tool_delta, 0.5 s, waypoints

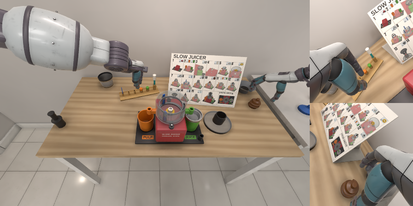R 627 537 558, -2 100 0, -64 -1 77, 95, tips 21 0 153, 34 115 155, 9 116 155. L -85 447 541, 1 100 6, -20 6 -98, 4, tips 21 -41 153, 24 -76 155, 9 -54 93. Base. Head 0 48. Camera 644, 0 74 67, 100 0 0

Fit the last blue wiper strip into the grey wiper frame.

R500499501500500500501t500500500i500500500m500500500 L407458555501507570499t500500500i500499500m500500500 B500500500 E500500
